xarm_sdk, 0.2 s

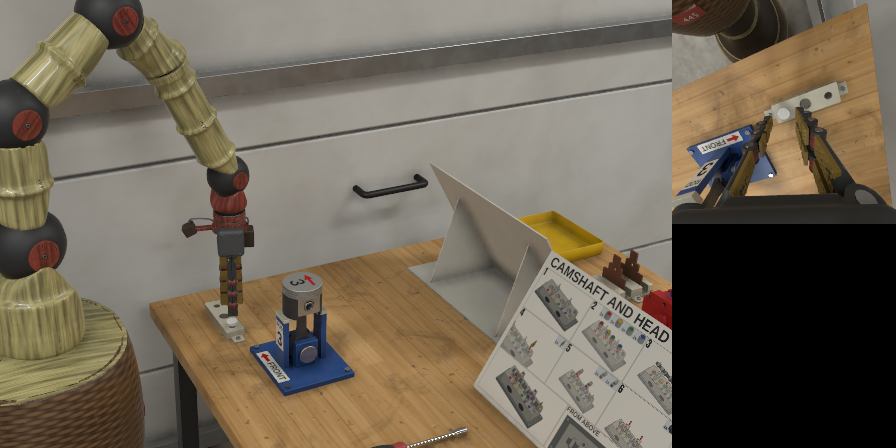R 435 109 76, 0 -2 -100, 32 95 -2, 37. Base. Camera -174 -1505 1092, 42 80 -44, 89 -45 2
arm.set_servo_cartesian([434.7, 108.9, 75.7, -178.8, 0.2, 161.4])
arm.set_gripper_position(240)
base.move(0.0, 0.0, 0.0)

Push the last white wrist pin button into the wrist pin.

arm.set_servo_cartesian([434.3, 109.7, 74.1, -179.9, -0.1, 160.7])
base.move(0.0, -0.1, 0.0)
